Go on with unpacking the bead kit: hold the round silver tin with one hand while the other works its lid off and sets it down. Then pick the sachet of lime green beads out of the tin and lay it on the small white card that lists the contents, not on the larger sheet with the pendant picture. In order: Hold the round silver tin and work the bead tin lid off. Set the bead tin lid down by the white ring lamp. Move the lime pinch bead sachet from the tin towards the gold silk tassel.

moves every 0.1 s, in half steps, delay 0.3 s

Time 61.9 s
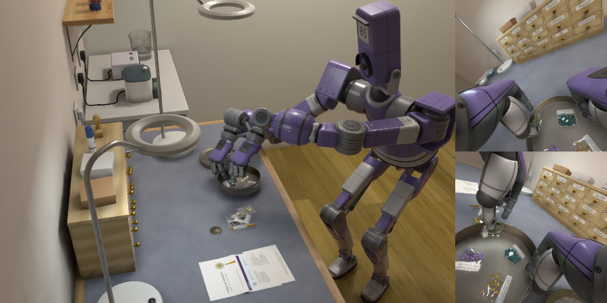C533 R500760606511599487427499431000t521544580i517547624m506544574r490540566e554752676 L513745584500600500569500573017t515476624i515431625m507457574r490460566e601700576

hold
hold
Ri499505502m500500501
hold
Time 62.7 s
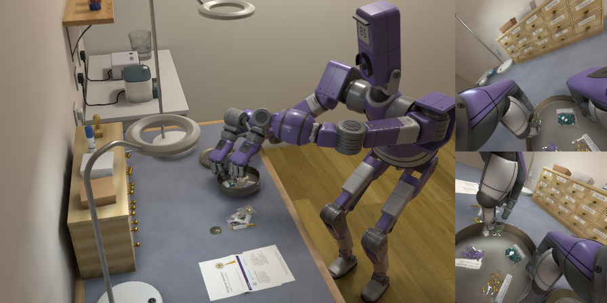C533 R500760606511599487427498431000t521544580i517548625m506543574r490540566e554752676 L513745584500600500569500573017t515476624i515431625m507457574r490460566e601700576

Ri498507502m500501501
Ri498508502
Rt499500500
hold
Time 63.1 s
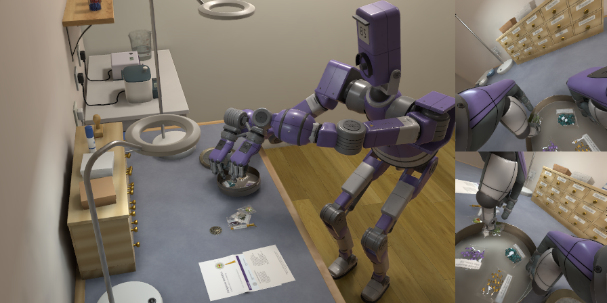C533 R500760606511599487427498431000t521544580i517548624m506543574r490540566e554752676 L513745584500600500569500573017t515476624i515431625m507457574r490460566e601700576

Ri499503501
hold
Ri498508502
Ri499503501
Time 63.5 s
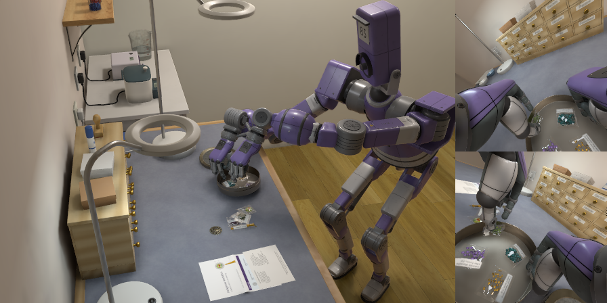C533 R500760606511599487427498431000t521544580i517549624m506544574r490540566e554752676 L513745584500600500569500573017t515476624i515431625m507457574r490460566e601700576

Ri498508502
Ri498507502
Ri499500500
Ri500499500
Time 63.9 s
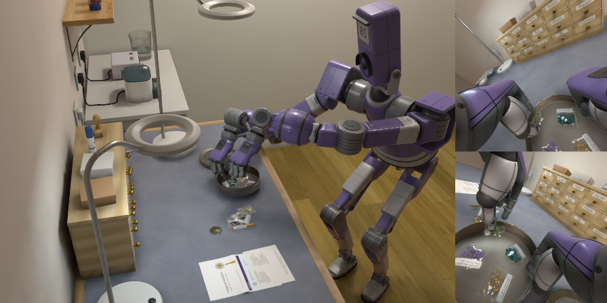C533 R500760606511599487427498431000t521544580i517549624m506544574r490540566e554752676 L513745584500600500569500573017t515476624i515431625m507457574r490460566e601700576

Ri500497499m499500500
Ri500497499
Ri500499500
Ri500499500m500500501
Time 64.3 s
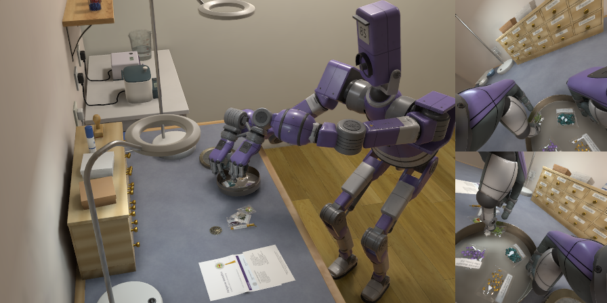C533 R499760606511599486427498431000t521544580i517549624m506544574r490540566e554752676 L513745584500600500569500573017t515476624i515431625m507457574r490460566e601700576

Rt500500501i500497499
Ri501496498
hold
Rm501500502
